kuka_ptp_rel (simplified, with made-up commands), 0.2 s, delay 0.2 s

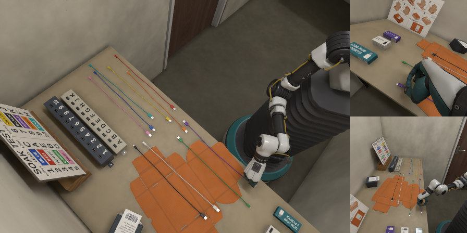R joints 0 14 101 13 -59 31, 470 -284 876, 12 30 -95, 93 -38 0, 0, tips 17 40 106, 19 52 108, 6 43 73, -10 40 65, -21 39 59. Torso joints 458. Base. Camera 774 -739 2041, -41 1 -91, -22 97 11

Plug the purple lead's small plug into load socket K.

PTP_REL {A1 0.17, A2 -0.58, A3 -2.46, A4 -0.17, A5 2.20, A6 -0.75}
SET_thumb({thumb_x -0.1, thumb_y -2.7, thumb_z 0.2})
SET_index({index_x -0.6, index_y 4.9, index_z 0.0})
